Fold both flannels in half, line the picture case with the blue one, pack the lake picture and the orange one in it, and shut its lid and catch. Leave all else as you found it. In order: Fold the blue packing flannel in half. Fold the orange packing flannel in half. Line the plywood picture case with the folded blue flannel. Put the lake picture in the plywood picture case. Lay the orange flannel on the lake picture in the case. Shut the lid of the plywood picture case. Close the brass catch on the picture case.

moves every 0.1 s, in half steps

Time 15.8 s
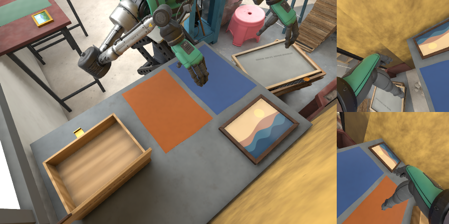C561 R511635363500600500579500439096t515488623i521606624m504606625r487607622l472604602e419631374 L593633399500600501421500561096t515512623i521394624m504394625r487393622l472396602e598611491

hold
hold
Li501500500r500511501l500502501
Li502500500m501500500r500542494l502524507
Li502500500m502500500r502563467l506554496
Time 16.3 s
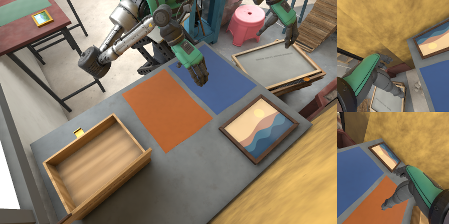C561 R511635363500600500579500439096t515488623i521606624m504606625r487607622l472604602e419631374 L593633399500600501421500561096t515512623i523395624m505394625r487425619l473413608e598611491

Lr503549448l507560468
Lr502521458l505536455
Ll501510466
hold
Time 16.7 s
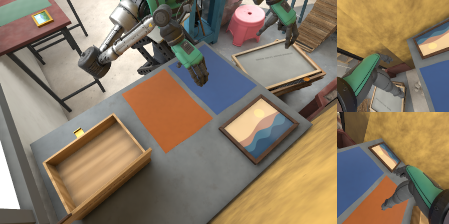C561 R511635363500600500579500439096t515488623i521606624m504606625r487607622l472604602e419631374 L593633399500600501421500561096t515512623i523394624m506394625r490461570l478462564e598611491

Lr500500498l500498495
Lr500500498l500499497
Ri501500500r500489501l500498501 Lr500500498l501500498
Ri502500500m501500500r500458494l502476507 Lr500500498
Rm502500500r502437467l506446496
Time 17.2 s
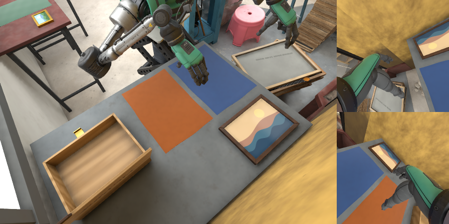C561 R511635363500600500579500439096t515488623i522605624m504606625r487588622l472596606e419631374 L593633399500600501421500561096t515512623i523394624m506394625r490461568l479461560e598611491

Rm502500500r503451448l507440468
Ri501500500r502479458l505464455 Lr500499499
Rl501490466
Rl500501485
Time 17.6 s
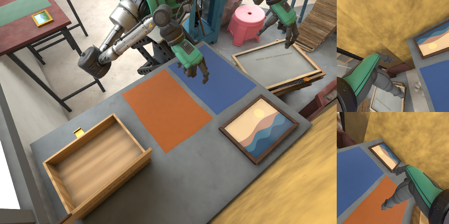C561 R511635363500600500579500439096t515488623i524605624m506606625r490539571l479538566e419631374 L593633399500600501421500561096t515512623i523394624m506394625r490460567l479461560e598611491

Rr500500498
Rr500500498l500501497
R500502500r500500498e498498504 L500502500e498496504
Rr500500498e494492508 Le496492505
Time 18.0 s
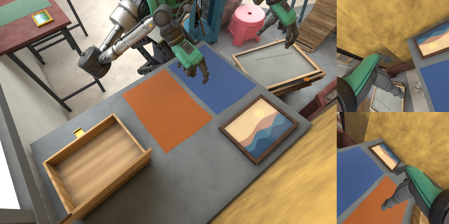C561 R511636363500600500579500439096t515488623i524605624m506606625r490539568l478539560e419631375 L593633398500600501421500561096t515512623i523394624m506394625r490460567l479461560e598611491

Re492488512 Le494486508
R499502502r500501499l501500500e490486515 L499502502e493482510
Rr500501499e488482516 Le490478511
Re487478518 Le490478511
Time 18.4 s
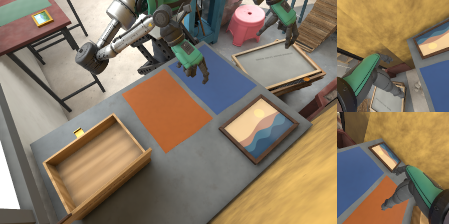C561 R511635363500600500579500439096t515488623i524605624m506606625r490540567l479539560e417628377 L593633399500600501421499561096t515512623i523394624m506394625r490460567l479461560e597607493

Re486476520 Le489474510
R498502499e486472520 Le489472510
Re486470520 Le489474510
R499502502e487470518 Le489474510
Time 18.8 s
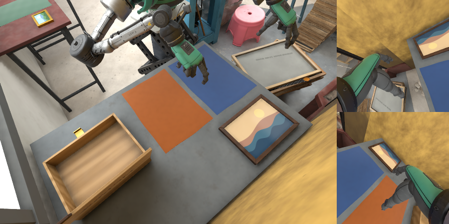C561 R511636363500600500579500439096t515488623i524605624m506606625r490540567l479539560e414622382 L593633399500600501421500561096t515512623i523394624m506394625r490460567l479461560e594601495

Re488470516 Le489472508
Re489472515 L500500500e489474508
Re491474514 Le490478506
Re492478512 Le491480505
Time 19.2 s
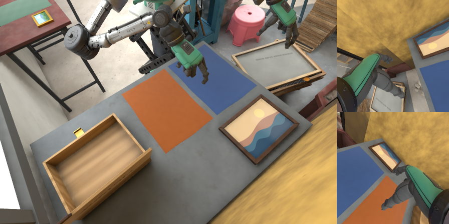C561 R511635363500600500579500439096t515488623i524605624m506606625r490540567l479539560e412615385 L593633399500600501421499561096t515512623i523394624m506394625r490460567l479461560e592596497

R497498501e494482508 L500498500e494484504
Re496488505 Le496490503
R500498500
hold
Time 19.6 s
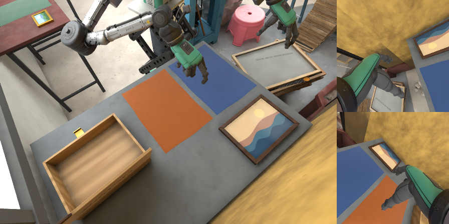C561 R511635363500600500579500439096t515488623i524605624m506606625r490540567l479539560e410612386 L593633399500600501421499561096t515512623i523394624m506394625r490460567l479461560e591593497

hold
hold
hold
hold
B499499499
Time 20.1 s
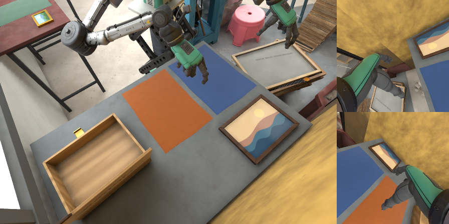C561 R511635363501600500579500439096t515488623i524605624m506606625r490540567l479539560e411613386 L593633398500600501421499561096t515512623i523394624m506394625r490460567l479461560e591593497

B494495493
B486489483
B478483472
B472478464
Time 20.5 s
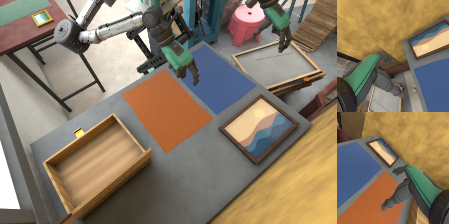C561 R503635362500600500577500436096t515488623i524605624m506606625r490540567l479539560e399612390 L587634395499600501423499564096t515512623i523394624m506394625r490460567l479461560e585593492

B467475458
B464474456
B465474456
B469476460
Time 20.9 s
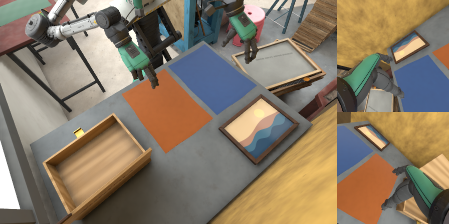C561 R463635361501600500567500426096t515488623i524605624m506606625r490540567l479539560e369613402 L550633382500600501433499574096t515512623i523394624m506394625r490460567l479461560e566593479

B474480466
B480485475
B488491485
hold
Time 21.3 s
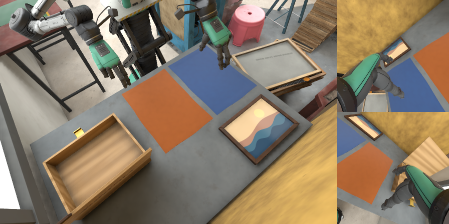C561 R442635364501600500561499420096t515488623i524605624m506606625r490540567l479539560e352613412 L530633377501600501439500580096t515512623i523394624m506394625r490460567l479461560e554593473

hold
hold
hold
hold
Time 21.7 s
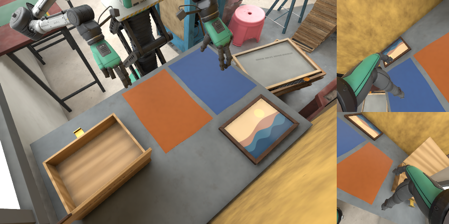C561 R444635364500600500561500420096t515488623i524605624m506606625r490540567l479539560e352613412 L532633377500600501439499580096t515512623i523394624m506394625r490460567l479461560e555593473

hold
hold
hold
E501500
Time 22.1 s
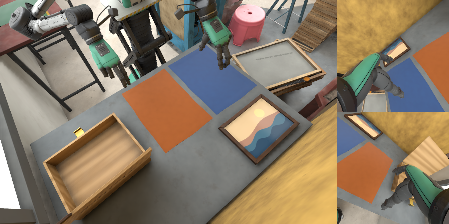C561 R443635364501600500561500420096t515488623i524605624m506606625r490540567l479539560e351613412 L531633377500600501439500580096t515512623i523394624m506394625r490460567l479461560e554593473

E514504
E539511
E564518
E574521
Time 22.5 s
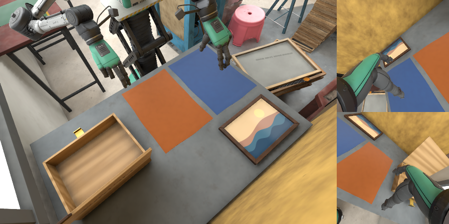C561 R443635364501600500561500420096t515488623i524605624m506606625r490540567l479539560e352613412 L531633377500600501439499580096t515512623i523394624m506394625r490460567l479461560e555593473

E561517
hold
hold
hold
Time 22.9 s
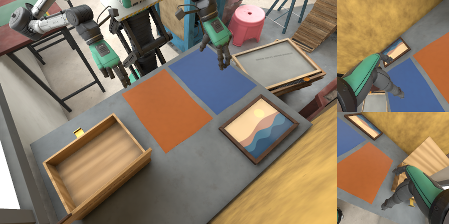C561 R443635364501600500561500420096t515488623i524605624m506606625r490540567l479539560e352613412 L531633377500600501439499580096t515512623i523394624m506394625r490460567l479461560e555593473

hold
hold
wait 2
R533512508500498500500t500505501i500491501m500494500 L511514516500502500500t500495501i500509501m500506500
R567526516500496500500t500511501i500486501m500489500 L522528529500504500500t500489501i500514501m500511500
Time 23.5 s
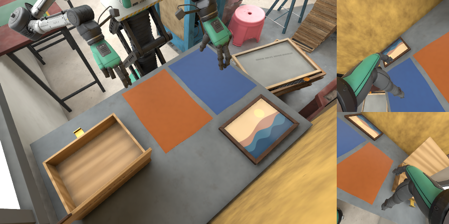C561 R445636365501600500561500421096t515489623i524602625m506605625r490540567l479539560e352611409 L532634379501600501440500580096t515511623i523397625m506395625r490460567l479461560e555594474

R576530517t500511501i500487500m500488500e538486443 L529534533500506500500t500489501i501513500m500512500
R574530516498496499500t500512500i500489500m500488500e560548466 L529534533500506500500t500488500i501511500m500512500
R578530518t500512500i500488500m500488500 L527534532498506499500t500488500i500512500m500512500
R578532521498496499500t500512500i500488500m500488500 L526534534500506500500t500488500i500512500m500512500
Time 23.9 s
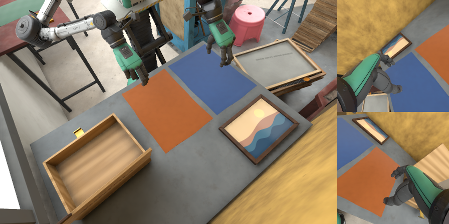C561 R462643368500600500563500423067t515505624i524585625m506588625r490540567l479539560e364616400 L538642386501600500443500582067t515495624i524415625m506412625r490460567l479461560e560597484

R578530521498494499500t500512500i500495500m500489500 L526532534499506502500t500488500i500505500m500511500
R578532521498494499500t500504500i500496500m500495500 L526534534499506502500t500496500i500504500m500505500
R579532519498496499500t500503500i500498500m500496500 L528534535500504500500t500497500i500502500m500504500
R578530518500496500500 L528534535500504500500
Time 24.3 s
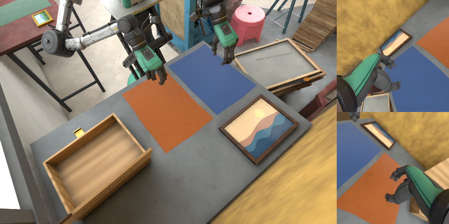C561 R479650372501600499566499425049t515514624i524577625m506579625r490540567l479539560e381628398 L544649393500600500447500585049t515486624i524423625m506421625r490460567l479461560e563600494

R577530520500494500500t500512498i500494499m500493498r500500498l500500499 L526534534498506499500t500488498i499506499m500507498r500500498l500499498e511500544
R577532520t500501500i500499500m500499500r500500499l500499500 L526534534498506499500t500499500i500501500m500501500r500500499l500499500
R577532520499496497500t500499500i500502500 L527532532500506500500t500501500i500499500
R577530520499496497500l500500501 L527534532500506500500r500500501l500500501
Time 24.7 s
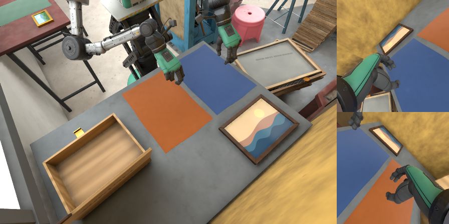C561 R497657376501600500569499427043t515518624i524575625m506576625r490540566l479539559e397634399 L550657400501600499451501587042t515482624i524425625m506424625r490460565l479460559e565601503

R579530519498496499500 L528534535499504502500
R579532519498494499500m500501500 L528536535497504501500
R572538516498494499500 L526540531498506499500
R559546514498496499500 L522546527
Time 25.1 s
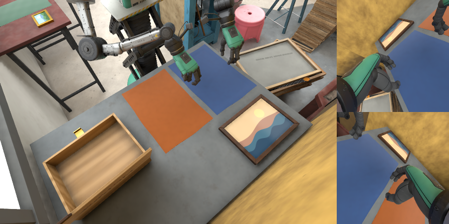C561 R514664380501600499571499430045t515517624i524577625m506577625r490540566l479539560e412637401 L556665407501600498454502589044t515483624i524424625m506424625r490460566l479461560e566602512

R536556510 L513556517500502500500
R514562504e502508513 L505564508
R502554501e493506508 L501552503
R498538499 L500536500
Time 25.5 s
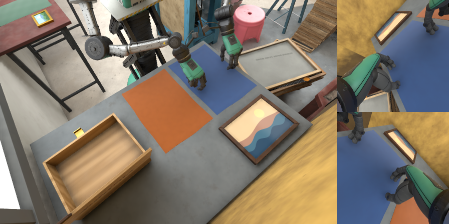C561 R519676381501600499572498430045t515517624i524577625m506577625r490540566l479539560e415639404 L558677410500600498455502589044t515483624i524424625m506424625r490460566l479461560e564606513

R498520499 L500520500
R496520500
Rt501500501
Ri500499500
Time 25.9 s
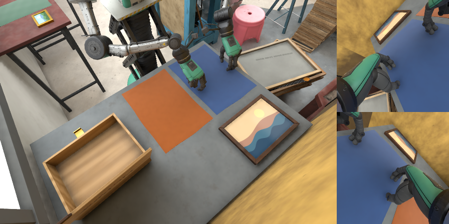C561 R519677381501600499572498431045t514517624i524577625m506577625r490540566l479539560e416639404 L558678410501600498455502589044t515483624i524424625m506424625r490460566l479461560e564606513

R497518498t501501501i500498500m500498500 Lt500498501i500502500m500502500
R497514498t501504501i500495500m500495500 Lt500495501i500504500m500505500
R498508496 L503508499i500504500
Rt501504500i500496500m500495500 Lt501495500i500504500m500505500
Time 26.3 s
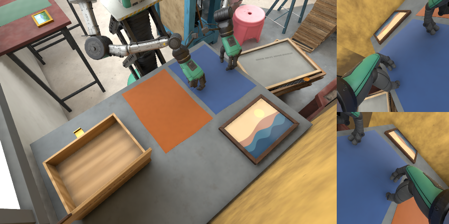C561 R519676382501600499572499431040t514518625i524573625m506573625r490540566l479539560e416639404 L558678410500600498455502589040t514482625i524427625m506428625r490460566l479461560e564606512

Rt501505500i500496500m500495500 Lt501494500i500504500m500505500
Ri500496500m500495500 Li500504500m500505500
Ri500496500m500495500 Lt501494500i500504500m500505500
Rt500506500i500496500m500495500 Lt500493500i500504500m500505500
